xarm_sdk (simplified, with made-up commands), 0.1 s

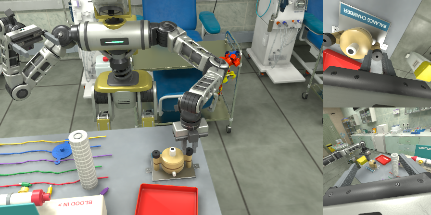R 326 -223 399, 65 75 -13, 75 -66 1, 110. L 542 276 92, 0 0 -100, -17 98 0, 25. Camera 1296 166 867, -79 2 -61, 3 100 -2
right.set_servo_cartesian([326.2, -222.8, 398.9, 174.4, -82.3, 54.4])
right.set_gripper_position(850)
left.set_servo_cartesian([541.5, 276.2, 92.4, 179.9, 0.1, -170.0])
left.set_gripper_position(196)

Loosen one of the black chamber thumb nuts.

right.set_servo_cartesian([326.4, -222.9, 398.9, 174.4, -82.3, 54.3])
left.set_servo_cartesian([541.5, 275.3, 91.4, 180.3, -0.1, -139.5])
left.set_gripper_position(0)
